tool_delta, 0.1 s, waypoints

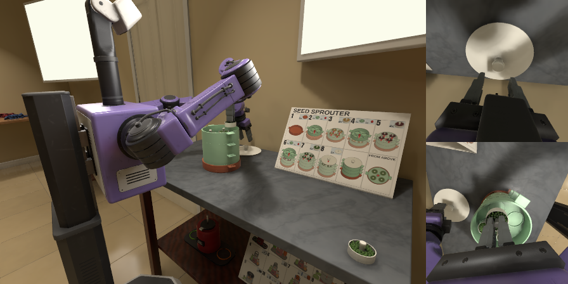R 73 161 930, 0 100 0, -41 0 -91, 11. L 175 314 1140, 29 93 24, -64 0 77, 53. Base. Camera 396, -1 28 96, 100 4 0

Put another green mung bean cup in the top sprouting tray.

R500499503500500499489 L500499500500500499500 B500500500
